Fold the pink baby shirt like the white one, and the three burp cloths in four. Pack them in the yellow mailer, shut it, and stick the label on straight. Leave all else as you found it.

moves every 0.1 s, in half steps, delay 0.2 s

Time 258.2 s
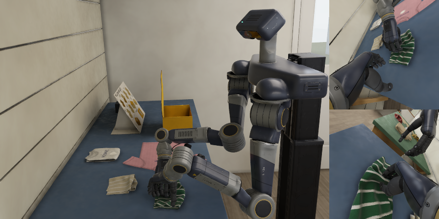C516 R500678543500600495498495400010t516539622i521561624m504565624r487562622l472564609e565619543 L497658504497600505555505417065t515493624i521414625m504413625r487413622l472411609e572653478

R501498497t500503499i500497500m500498500r500498500l500498500
R501500497498500501500t500504499m500498500r500498500
R502500499496500499500m500498500r500498500l500498500
Rt500504499i500497499
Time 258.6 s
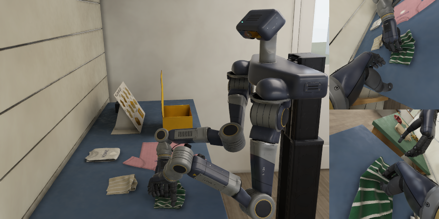C516 R499678542499600494498494400006t516540622i521559624m504563624r487560622l472562609e565619543 L497658504497600505555505417065t515493624i521414625m504413625r487413622l472411609e572653478

R503500501498500501500t500504499m500498500r500498500l500498500
Ri499497499
hold
Rt500504499i500496499m500498499r500499500l500499500
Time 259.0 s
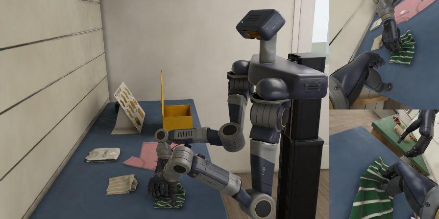C516 R500678542499600492498492400003t516542622i521559624m504561625r488558622l472560609e565619543 L497658504497600505555505417065t515493624i521414625m504413625r487413622l472411609e572653478

hold
hold
R501498502r500499500
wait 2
R503496501
R503494501
R503492501l500499500
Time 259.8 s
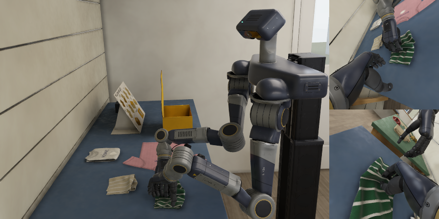C516 R499677542499600492498492400002t516542622i521558624m504560624r488556622l472559609e565619543 L497658504497600505555505417065t515493624i521414625m504413625r487413622l472411609e572653478

R501488502e494490496
R501486502
R503484503
R503482501
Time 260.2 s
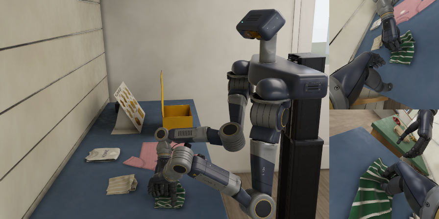C516 R499675542499600492498492400002t516542622i521558624m504560624r488556622l472558609e565617543 L497658504497600505555505417065t515493624i521414625m504413625r487413622l472411609e572653478

R503486501t500505498
hold
hold
R501498502t500504499
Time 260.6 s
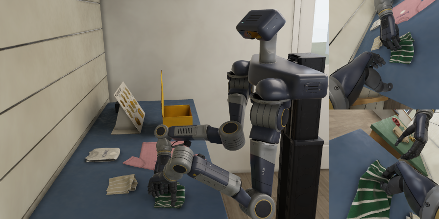C516 R500673542499600492498492400002t516542622i521558624m504560624r488556622l472558609e565616542 L497658504497600505555505417065t515493624i521414625m504413625r487413622l472411609e572653478

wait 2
Ri499496499m500498500
R502488499t500505498
R501466496496502501500r500499500
R500448494i500495499l500499500
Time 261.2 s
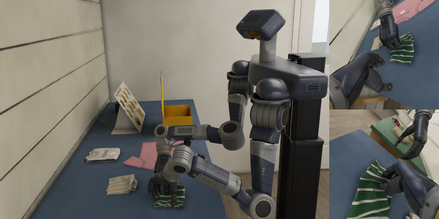C516 R499672542500600492498492400002t516542622i521558624m504560624r488556622l472558609e565616542 L497658504497600505555505417065t515493624i521414625m504413625r487413622l472411609e572653478

R499444492496502499500e494470487
R499446492496502499500e492468488
R497446492496502499500t500506498e493474492
R499444492496502499500r500499500e495472491
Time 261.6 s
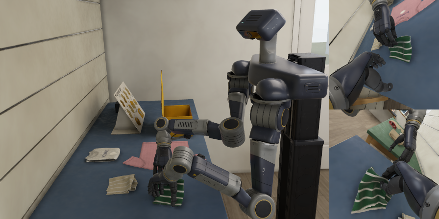C516 R499662540499599489496489401002t516542622i521558625m504559624r487556622l472557609e564612540 L497658504497600505555505417065t515493624i521414625m504413625r487413622l472411609e572653478

R500444494496502499500
R501464504496502499500i500495498m500498499
R500500519498502501500m500498500
R500524532
